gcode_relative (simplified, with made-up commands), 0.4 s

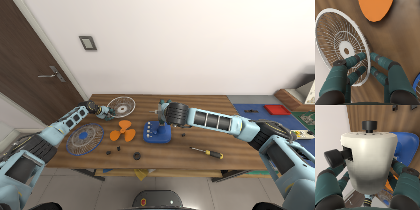R 498 -34 236, 65 14 -75, -76 2 -66, 81, tips 19 -46 131, 19 51 131, -19 51 132, -19 -47 132. L 626 353 37, 40 -24 -88, -76 45 -47, 6, tips 19 11 130, 19 -12 131, -19 -11 131, -19 11 130. Base. Head 0 47. Camera 136 2 680, 68 0 -73, 0 -100 0

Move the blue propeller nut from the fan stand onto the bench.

T1 G91 G1 X0.0 Y0.0 Z0.0 A0.0 B0.0 C0.0 S66.3
T2 G91 G1 X-14.8 Y-34.6 Z36.7 A2.4 B-3.5 C-11.5 S37.9
T2 M100 (thumb) 0.0 10.1 1.2
T2 M100 (index) 0.0 -9.5 -0.2
T2 M100 (middle) 0.0 -7.9 -0.1
T2 M100 (ring) 0.0 9.7 -0.1
